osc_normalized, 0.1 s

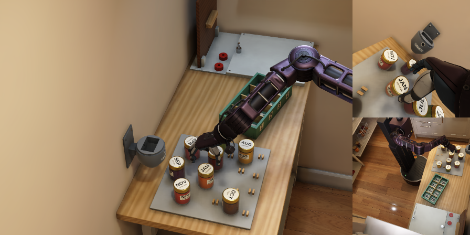R 579 8 119, 0 0 -100, 99 17 0, 64, tips 13 1 105, 19 78 105, 5 78 105, -8 34 55, -18 32 50. Base. Camera 37 1151 1417, 37 -66 -66, -89 -45 -4

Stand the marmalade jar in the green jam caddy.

[0.000, -0.001, -0.009, 0.000, 0.000, 0.000, -0.58, 0.000, 0.000, 0.000, 0.000, 0.000, 0.000, 0.000, 0.000, 0.000, 0.000, 0.000, 0.000, 0.000, 0.000, 0.000, 0.000, 0.000, 0.000]
